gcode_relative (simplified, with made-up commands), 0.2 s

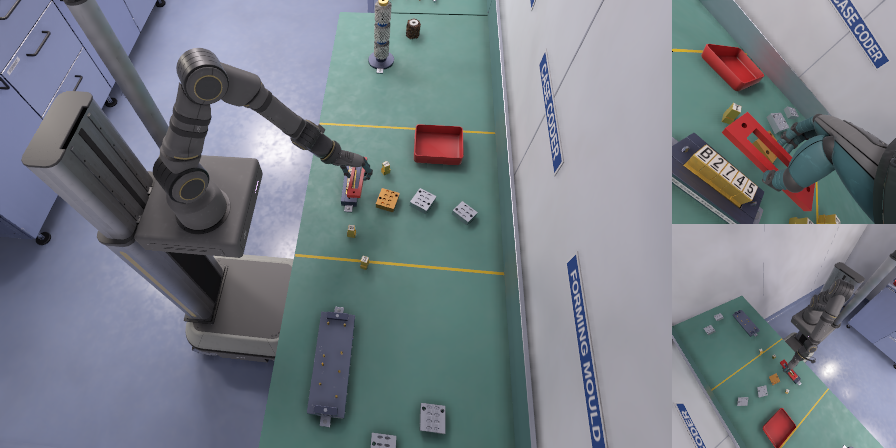R 461 176 105, 14 -1 -99, 99 -4 14, 33, tips 13 16 104, 19 62 105, 5 62 105. Base. Camera 549 -554 1142, -11 48 -87, 99 12 -6

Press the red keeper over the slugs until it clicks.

G91 G1 X-15.2 Y11.8 Z-12.8 A0.2 B0.1 C0.8 S18.1
